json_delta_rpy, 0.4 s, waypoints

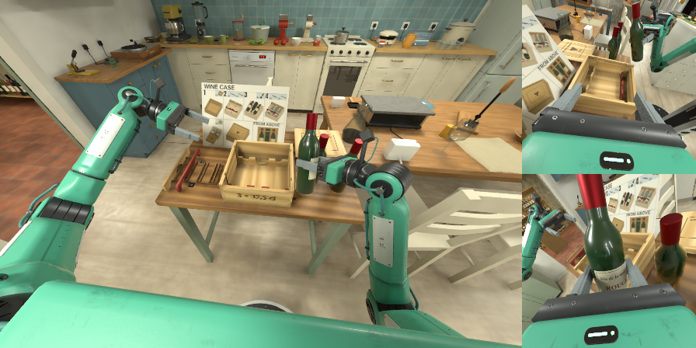R 539 -85 213, 61 72 -33, 66 -69 -28, 59. L 636 275 241, 4 -91 -40, -100 -5 1, 100. Base. Head 7 46. Camera 135 10 565, 69 8 -72, 11 -99 0

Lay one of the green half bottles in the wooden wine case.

{"right": {"position": {"x": 9.7, "y": 91.7, "z": -10.0}, "rotation": {"roll": -4.1, "pitch": 26.3, "yaw": -4.5}, "grip": 0.45}, "left": {"position": {"x": -0.7, "y": 0.6, "z": 0.3}, "rotation": {"roll": 0.0, "pitch": 0.1, "yaw": 0.0}}, "base": {"forward": -0.1, "left": -0.4, "turn_left": 0.0}, "head": {"pan": -0.6, "tilt": 0.0}}
